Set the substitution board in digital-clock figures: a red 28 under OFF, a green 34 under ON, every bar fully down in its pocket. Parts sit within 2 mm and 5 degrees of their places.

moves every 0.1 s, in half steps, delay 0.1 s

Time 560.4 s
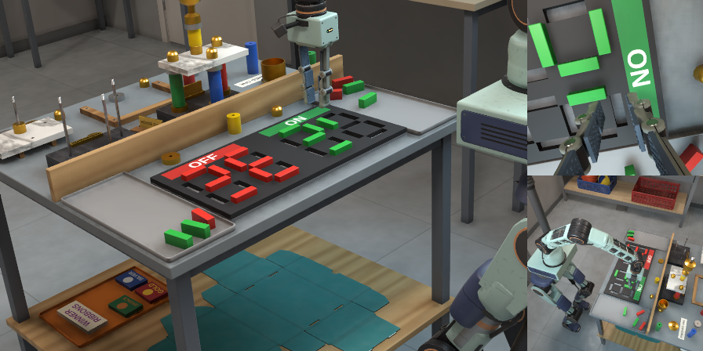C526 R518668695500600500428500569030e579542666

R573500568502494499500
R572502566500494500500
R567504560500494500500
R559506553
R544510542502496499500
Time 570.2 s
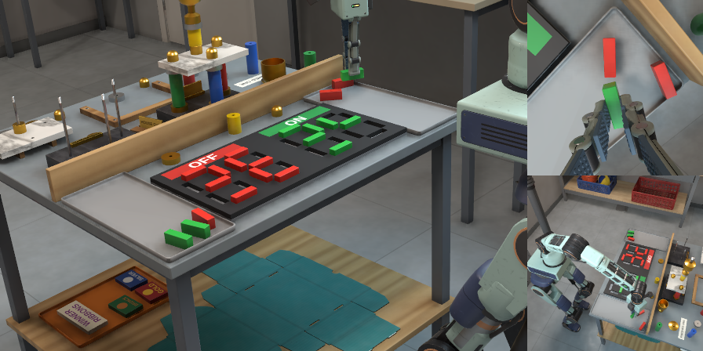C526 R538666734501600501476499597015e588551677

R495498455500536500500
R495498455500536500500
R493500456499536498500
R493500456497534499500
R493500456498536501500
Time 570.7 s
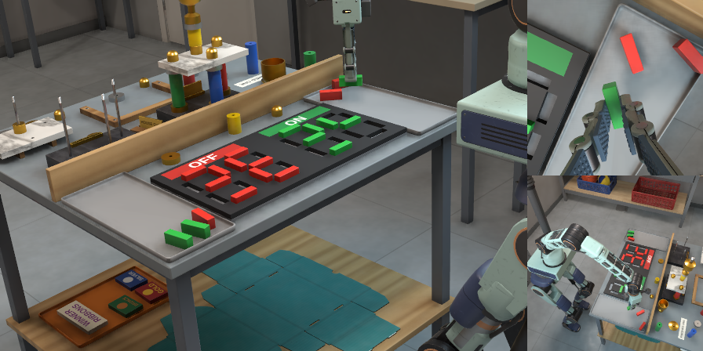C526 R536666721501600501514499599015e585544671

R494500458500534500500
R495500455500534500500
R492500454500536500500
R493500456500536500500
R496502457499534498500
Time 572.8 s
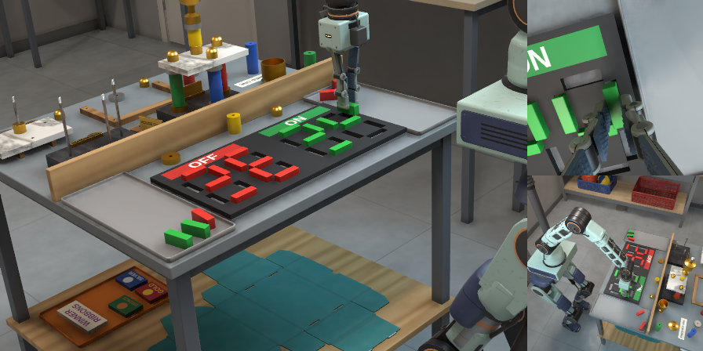C526 R533672696501600501573499568015e575536656

R500510500
R500510500
R500510500
R500510500
R500510500
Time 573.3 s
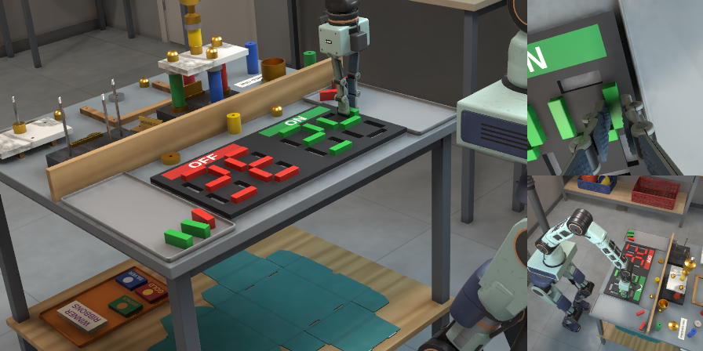C526 R533675696501600501573499568015e573537657

R500510500
R500506500500500500515
R500502500
hold
hold
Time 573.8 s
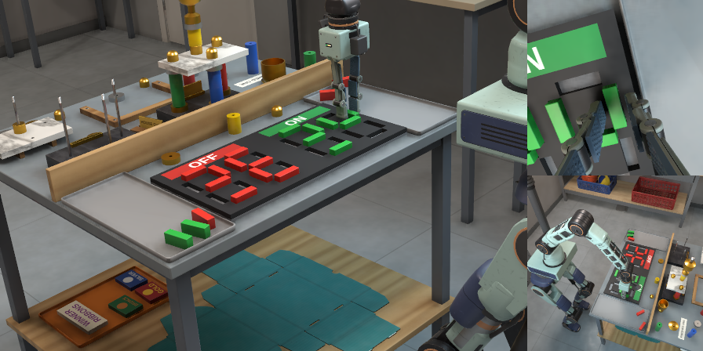C526 R533677696501600501573499568028e573539658

hold
hold
R500482500500498500500
R500464504500496500500
R498460517500486500500
R492470533500474500500
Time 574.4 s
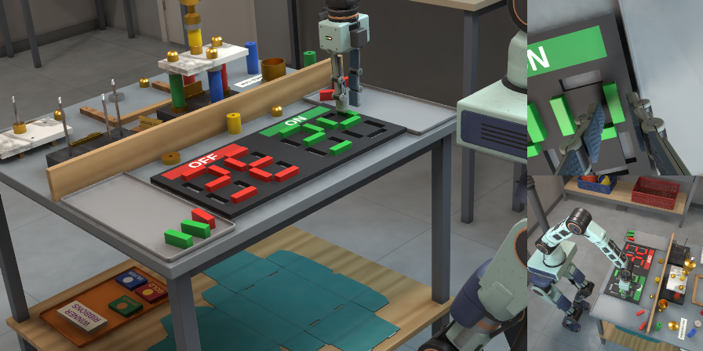C526 R533672696501600501571499570030e574537657

R490482546500468500500
R489492553500466500500
R488496556498466501500
R489500557500466500500
R489500557500464500500
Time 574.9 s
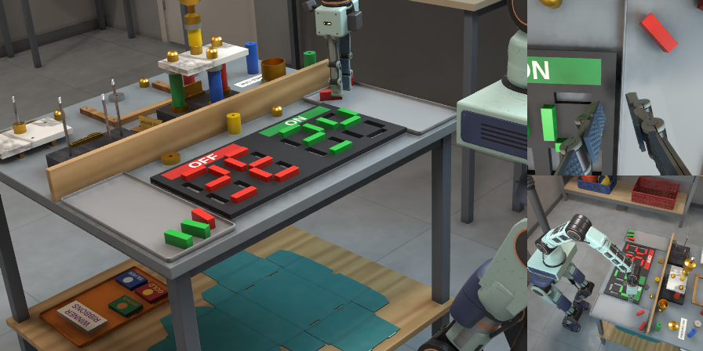C526 R530668710500600500547499588030e577540663

R489500557500464500500
R486502557500466500500
R488504556501466502500
R488506551501468502500
R492508547501472502500
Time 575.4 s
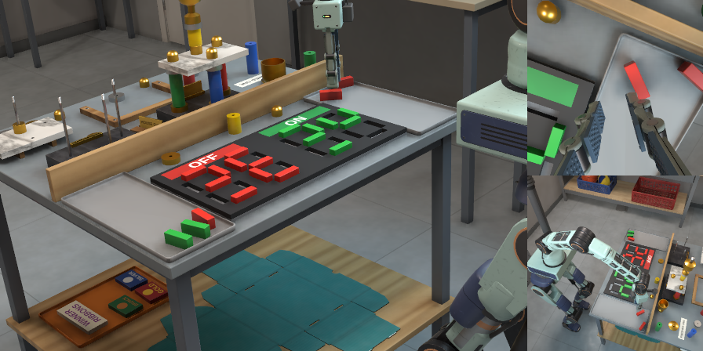C526 R527669725500600500515500599030e578550672

R493510535502478499500
R495512525502484499500
R494510514501490502500
R497510508
hold
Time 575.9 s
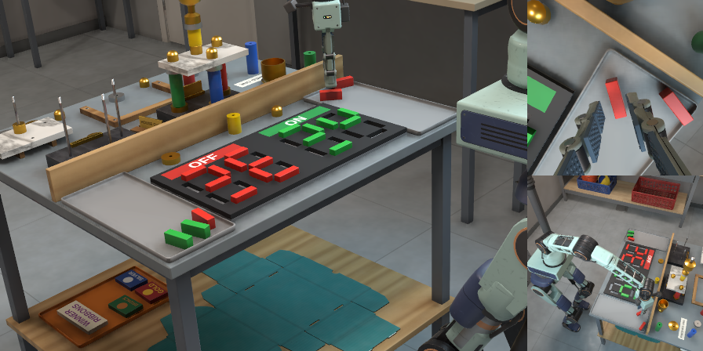C526 R525671733500600500499500600030e578557677

R500502500
hold
hold
R500512500
R500522500
R500528500
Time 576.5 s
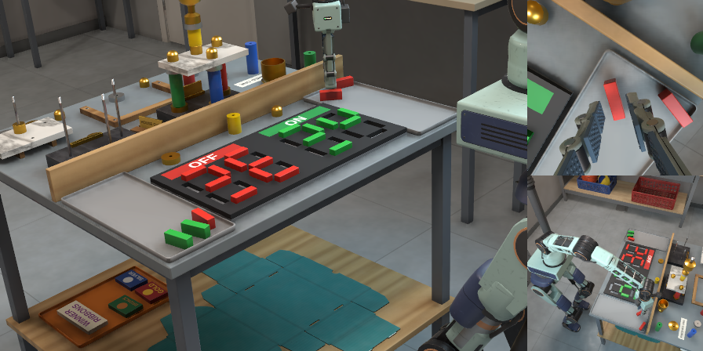C526 R525672733500600501500499600030e578558678

R500524500500500500479
R500514500
R500506500
hold
hold
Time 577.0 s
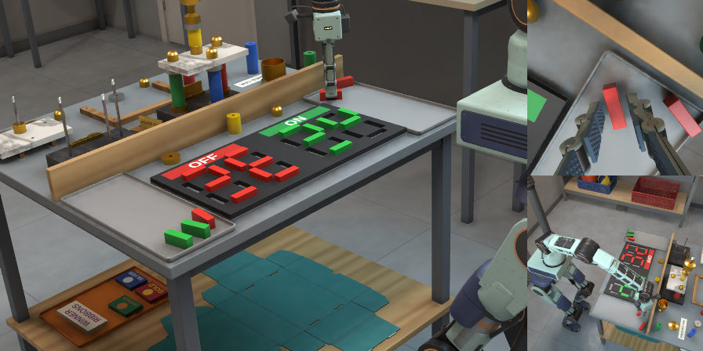C526 R525677733500600501499499600030e577561679

hold
hold
hold
hold
R500478500500500500493
R500456496
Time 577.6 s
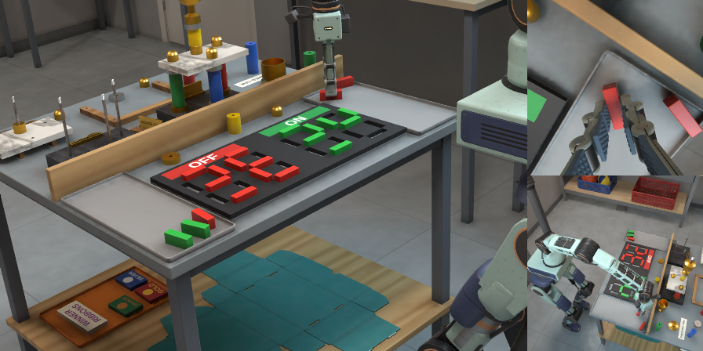C526 R525678733500600501499499600015e577561679

R492446475500508500500
R481452449499516498500e500454469
R471468425499522498500
R464488408499526498500
R459498402500528500500
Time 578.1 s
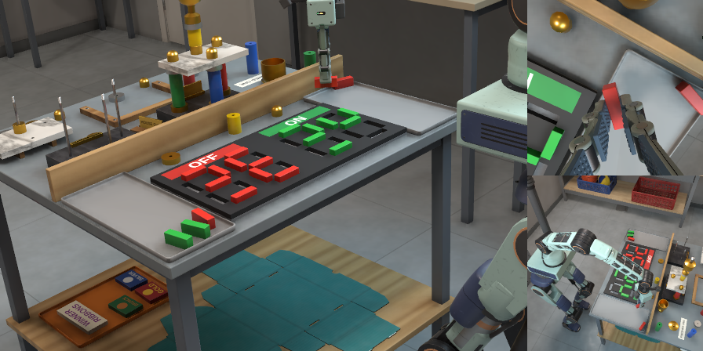C526 R521666723500600501510499599015e577550672

R457500403500528500500
R455500404499528498500
R451500404497528499500
R450500407498528501500
R449498405500528500500
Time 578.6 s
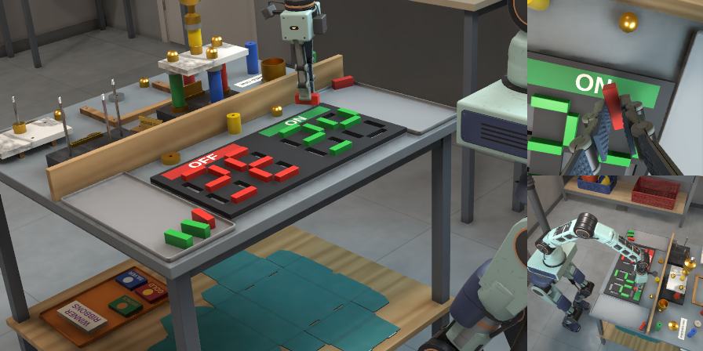C526 R509666696501600501536499593015e568543659

R451500404500528500500
R452502406500526500500
R451500408498526501500
R451500408498528501500
R453502412500526500500
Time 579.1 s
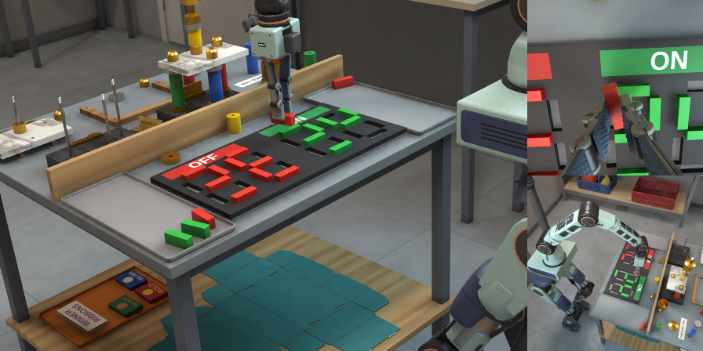C526 R495666670500600500559499581015e558540645

R458506423500522500500
R468512442500516500500
R478518462499512503500
R490518480
R499514494
